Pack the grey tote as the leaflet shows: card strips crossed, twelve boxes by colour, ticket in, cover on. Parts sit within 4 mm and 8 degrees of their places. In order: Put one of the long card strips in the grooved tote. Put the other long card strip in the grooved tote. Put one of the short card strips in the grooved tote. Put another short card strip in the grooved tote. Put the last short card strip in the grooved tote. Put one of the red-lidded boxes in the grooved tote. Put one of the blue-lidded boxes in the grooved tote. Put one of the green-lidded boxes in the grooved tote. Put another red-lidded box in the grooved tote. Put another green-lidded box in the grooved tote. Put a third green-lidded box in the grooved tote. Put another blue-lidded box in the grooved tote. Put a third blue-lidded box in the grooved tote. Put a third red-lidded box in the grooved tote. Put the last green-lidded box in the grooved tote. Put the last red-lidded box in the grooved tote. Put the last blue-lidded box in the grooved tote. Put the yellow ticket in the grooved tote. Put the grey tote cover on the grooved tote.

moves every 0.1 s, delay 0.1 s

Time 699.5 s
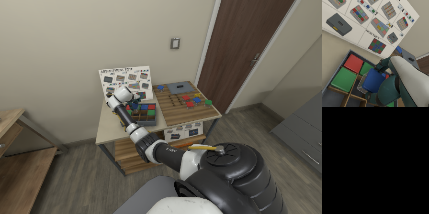C544 R452638392505600500510499599047t516516625i524578626m507577625r490541563l479539557e488612302 E460543

R502522498i500498500r500501498l500500499
R501519499t500505500l500500499
R499514498500500498500t500506500i500497500r499501498l500500498
R498510497499500495500
R497503497t500505500i500498500
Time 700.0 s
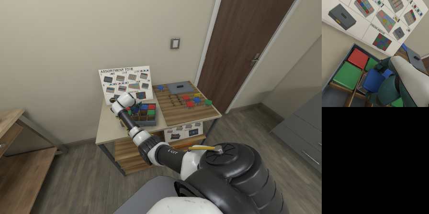C544 R452648392505600500509500600047t516516624i524578626m507577625r490542560l479540555e490615301 E460543

R499500498500500498500t500504500
R500498499t500503500i500499500m500498500r500500501l500500501
Rt500502500
Rt500502500m500499500
Rt500501500i500499500m500499500
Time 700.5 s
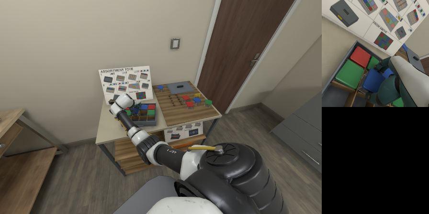C544 R452649392509600499509500600048t516516625i524578626m507578625r490542560l478540555e489614301 E460543

Rt500499500i500501500m500501500r500500499l500500499
Rt500497500i500503500m500503500
Rt500495500i500506500m500505500
Ri500504500m500505500r500500502l501500502
Rl500500503
Rm500501500
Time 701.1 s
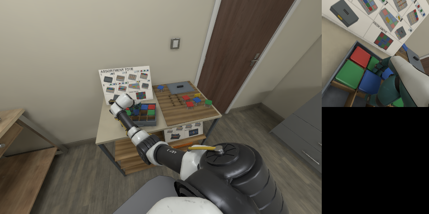C544 R452649392509600499509500600057t515511625i524583626m507582625r490541560l478540555e489614301 E460543

R500497498r500500502l500500502
R500490498r500500502
R500482499r500500502l501500501
R500476499r500500502l501500501
R500476499
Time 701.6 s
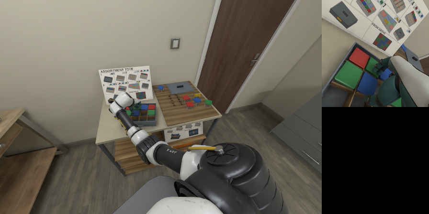C544 R452646392509600499508500600059t515510625i524583626m507584625r490541564l478540558e489613301 E460543

R500484498r500499501l500499501
Rr500499501
hold
Rl501500500
R502498499t500496500i500504500m500504500
R511497502500498500500
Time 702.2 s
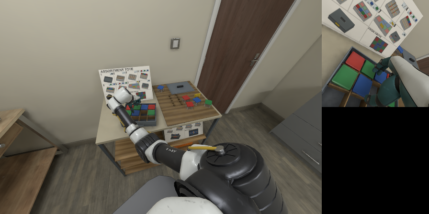C544 R452640392509600499508500600059t515510625i524583626m507584625r490540566l478539559e488612302 E460543

R523497506500496501500
R537498510500494501500
R546497513500493501500
R550497514500492501500
R550496514499492501500
